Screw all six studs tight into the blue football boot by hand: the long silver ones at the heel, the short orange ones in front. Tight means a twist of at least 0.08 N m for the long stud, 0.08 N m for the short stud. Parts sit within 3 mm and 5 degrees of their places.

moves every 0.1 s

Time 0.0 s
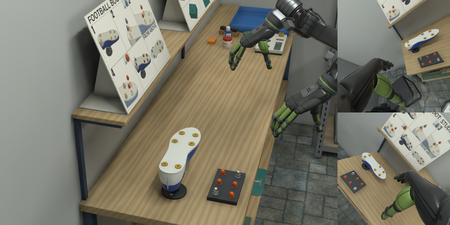C530 R563676639501600499400501498096t515488623i521606624m504606625r487607622l472604602e618663700 L581682549500600500600500501096t515512623i521394624m504394625r487393622l472396602e619655476

R501499500 L501499500
B502499495
B509498483
B517496468
B524493453
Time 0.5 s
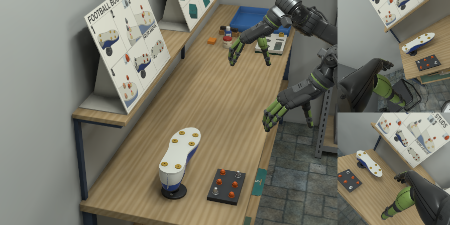C530 R563676648500600500400500505096t515488623i521606624m504606625r487607622l472604602e620663704 L575681557500600500600500494096t515512623i521394624m504394625r487393622l472396602e610655481

B530491442
B535490434
B536489431
B534489433
B531490439
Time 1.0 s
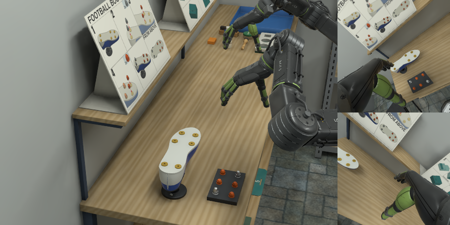C530 R562677683501600499404501530096t515488623i521606624m504606625r487607622l472604602e632663722 L551682592501600500595499469096t515512623i521394624m504394625r487393622l472396602e568655507

B527492448
B520494461
R502498497 B512497476
hold
hold
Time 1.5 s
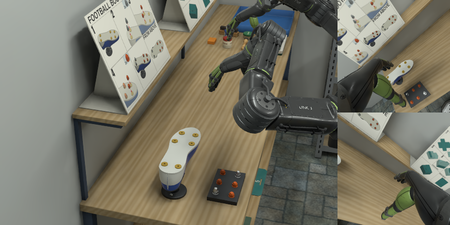C530 R565676697501600499408501539096t515488623i521606624m504606625r487607622l472604602e641663730 L545682607501600500592499460096t515512623i521394624m504394625r487393622l472396602e550654525

hold
hold
hold
hold
hold
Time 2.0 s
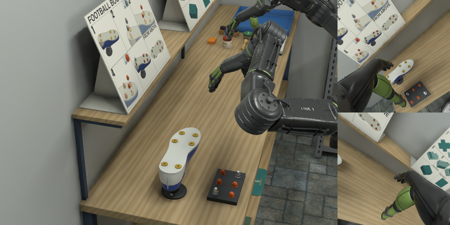C530 R565676696501600499408501539096t515488623i521606624m504606625r487607622l472604602e640663729 L545682607501600500592499460096t515512623i521394624m504394625r487393622l472396602e550655525

hold
hold
hold
hold
Lr500504501
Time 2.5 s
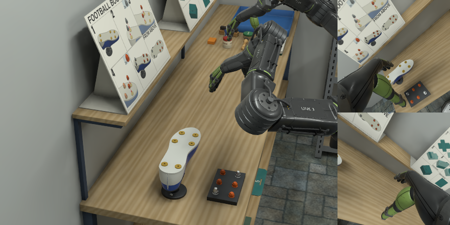C530 R565676696501600499408501539096t515488623i521606624m504606625r487607622l472604602e640663729 L546682606501600500592499460096t515512623i521394624m504394625r487393622l472396602e550655525

Li501500500m501500500r500524499l501512505
Li502500500m502500500r501558481l505543504
Lr502561455l507563481
R501499499 Li502500500r503540449l506551455
Ll502524457
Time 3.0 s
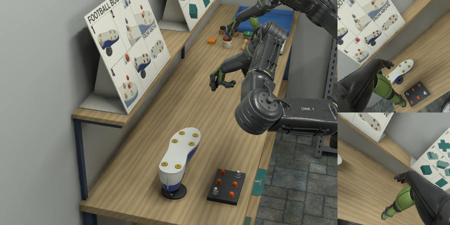C530 R565676696501600499408501539096t515488623i521606624m504606625r487607622l472604602e640663729 L546682606501600500592499460096t515512623i523395624m506394625r490460576l479462576e550655525

Lr501501487l500502476
Ll501500494
L501501499t500492501i500511501m500508500r500500496l501500496
L500505497500499500500t500488501i500515501m500512500
L498512494500497500500t500487501i500514500m500512500
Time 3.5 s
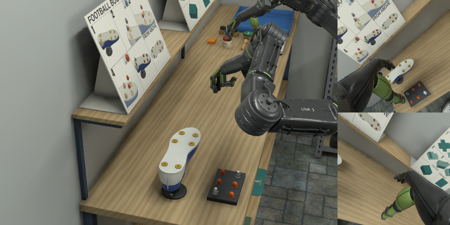C530 R565676696501600499408501539096t515488623i521606624m504606625r487607622l472604602e640663729 L545683606501600500592499461083t515503624i524407626m506403625r490460566l479461560e550655524

L496522491500495500500t500488500i500511500m500512500
L494530488500492500500t500487500i500512500m500512500
L493537485500489500500t500487500i500513500m500512500
L492540484500487501500t500487500i500512500m500512500
L492541484500485501500t500489500i500512500m500512500
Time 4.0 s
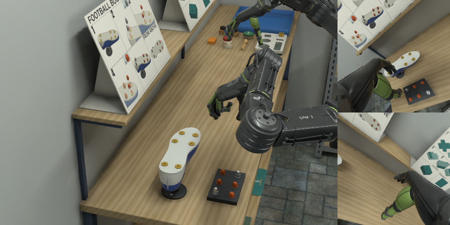C530 R565676696501600499408501539096t515488623i521606624m504606625r487607622l472604602e640663729 L541703599500600500598500479047t515485624i524425625m506421625r490460566l479461560e550664519

L493540484500484500500t500490500i500510500m500512500
L493540484500484500500t500491500i500505500m500511500e501515496
L492541484500484501500t500493500i500504500m500505500
L492540484500485501500t500497500m500504500
L493541484500486500500t500500499i500501500m500501500
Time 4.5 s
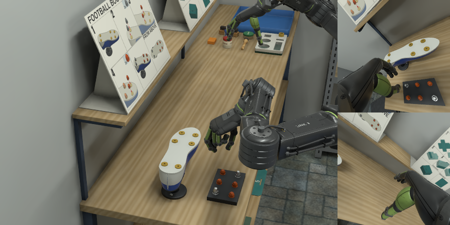C530 R565676696501600499408501539096t515488623i521606624m504606625r487607622l472604602e640663729 L537725590500600500600500509026t515474624i524434626m506433625r490460566l479461560e551674516

L493541485500487500500t500494499i499504499m500505499r500499499l500499499
L494541487500490501500t500499500i500501500m500501500r500499500
L496541491500494501500t500493499i500503499m500503499r500499499e502518500
L498538494500497500500t500501500i500498500m501498500r500500501e501513502
L499529496i500498500l500501501
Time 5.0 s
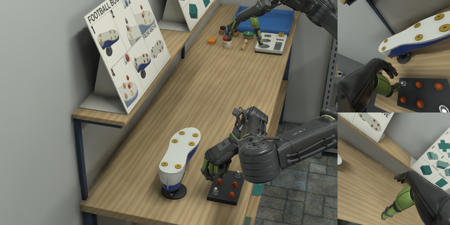C530 R565676696501600499408501539096t515488623i521606624m504606625r487607622l472604602e640663729 L534748585501600500597499522020t515470623i523435625m506435625r490460566l479460559e552684515

L501520498t500503501
L501510499500500501500
L501504500
hold
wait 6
L501498499
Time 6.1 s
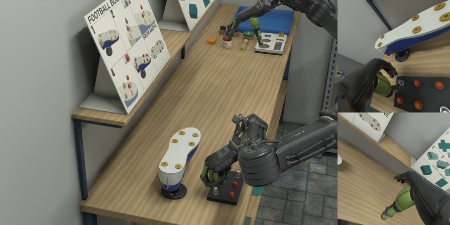C530 R565676696501600499408501539096t515488623i521606624m504606625r487607622l472604602e640663729 L534752585500600500597500522024t515473624i524434625m507433625r490460566l479461560e552687516

hold
hold
L501502500
L501506500
L502512500
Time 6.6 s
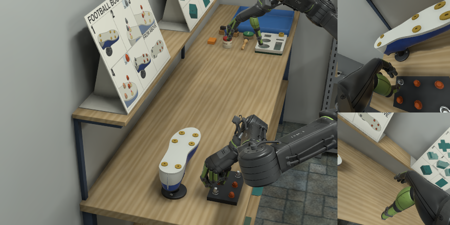C530 R565676696501600499408501539096t515488623i521606624m504606625r487607622l472604602e640663729 L534753585500600500597500522024t515473624i524434625m507433625r490460566l479461560e552688516

L501515500500501500500
L501513501
L501509500
L501505500
hold
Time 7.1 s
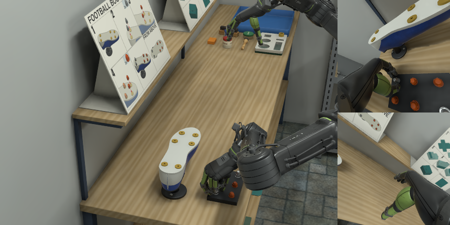C530 R565676696501600499408501539096t515488623i521606624m504606625r487607622l472604602e640663729 L534760585500600500598500522024t515473624i524434625m507433625r490460566l479461560e552691517

L501500500
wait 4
L501499499t500494500i500504500m500504500
hold
Li500504500m500505500
Lt500495500i500504500m500505500
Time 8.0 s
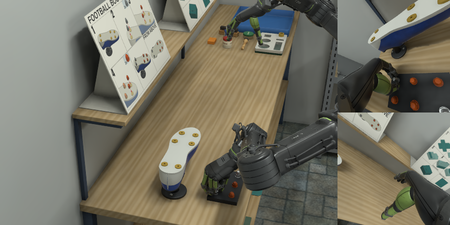C530 R565676696501600499408501539096t515488623i521606624m504606625r487607622l472604602e640663729 L534760585500600500598500522015t515468624i524437625m507437625r490460566l479461560e552691517

Lt500496500i500504500m500505500
Lt500500499i500504500m500505500
Lt500501500m499500500
Lt500494498i500501499m499501499r500500499l500500499
Lt501489497i500501499m499502498r500500497l501500497
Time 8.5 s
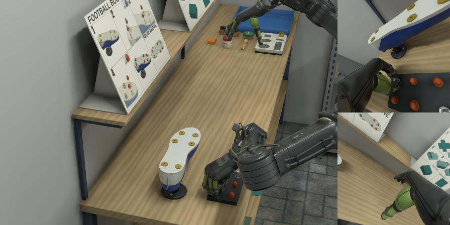C530 R565676696501600499408501539096t515488623i521606624m504606625r487607622l472604602e640663729 L534760585500600500598500522012t515468625i524441625m506441625r490460566l479461560e552691517

Lt501490498m500502499
L501498500t501495499r500500497
L500495500r500500497l500500498
L500489500500499500500
L499483499m500503499r500499498l500499498
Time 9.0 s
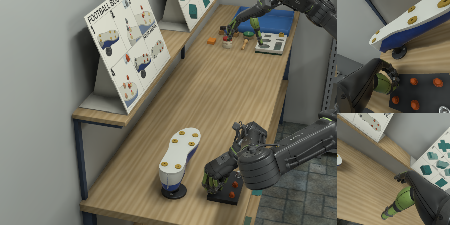C530 R565676696501600499408501539096t515488623i521606624m504606625r487607622l472604602e640663729 L534758585500600500598500522010t515465624i524440625m506440625r491460562l479461556e552690516

L495475500500496500500t500495499i499503499r499499498
L489465500500492500500l500499499e495482505
L483458500500489500500l500499499
L479455501500486500500t500494498r500499499l500499499
L474455501500483500500r500499498l500499499
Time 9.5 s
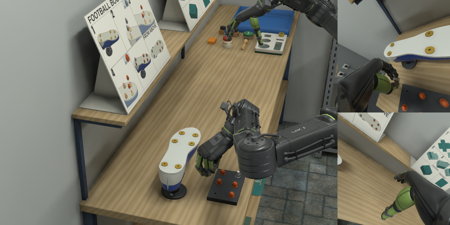C530 R565676696501600499408501539096t515488623i521606624m504606625r487607622l472604602e640663729 L527739585500600500593500538010t515465625i524440625m506441625r490459560l478460554e550682518

L470457501500482500500t500493498l500500499e491480516
L464465501500483500500e492476519
L456476500500484500500l501500499e493481519
L453488500500487500500i499504499r500499499e493491520
L457499500499491500500m500503498e493501521
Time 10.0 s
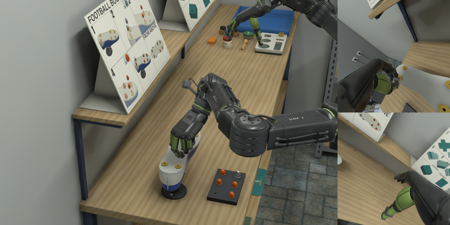C530 R565677696501600499408501539096t515488623i521606624m504606625r487607622l472604602e640664729 L505724586501600500577499564009t515465624i524440625m506441625r490458558l479459553e546673528

L465504500500495501500e495501516
L478510499500498501500
L489508500
L497505500
L500502499
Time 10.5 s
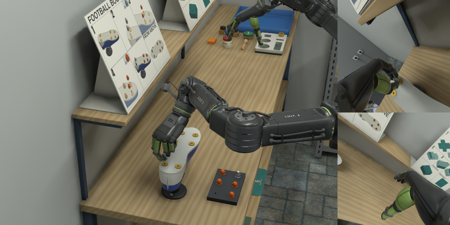C530 R565676696501600499408501539096t515488623i521606624m504606625r487607622l472604602e640663729 L493727586501600500573500568009t515465624i523440625m506441624r490458558l479459553e544674533

L501501499
hold
hold
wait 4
L501500501
L501502503
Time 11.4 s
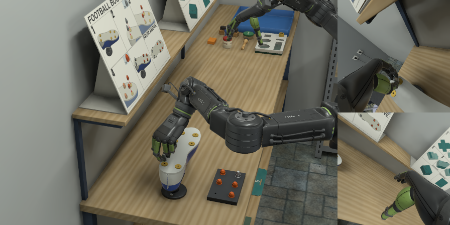C530 R565676696501600499408501539096t515488623i521606624m504606625r487607622l472604602e640663729 L493728586500600500574500568009t515465624i523440625m506441624r490458558l479459553e544674533

L501503503
L501503501
L501502499
L501501498
L501501498
